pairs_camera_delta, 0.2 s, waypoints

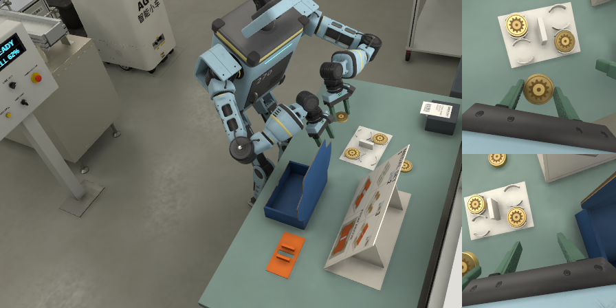R 391 -48 1772, 47 74 48, -54 67 -50, 71. L 470 -166 1865, 31 82 49, -85 47 -24, 59. Base. Camera 1423, -16 -66 -73

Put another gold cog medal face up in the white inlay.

R: position x=-38 y=+3 z=+0 rotation rx=+0.1 ry=-0.2 rz=+0.3 | L: position x=+49 y=+14 z=-9 rotation rx=-2.3 ry=-8.7 rz=-10.4 grip=-10 | base forward=+0 left=+0 turn_left=+0.0
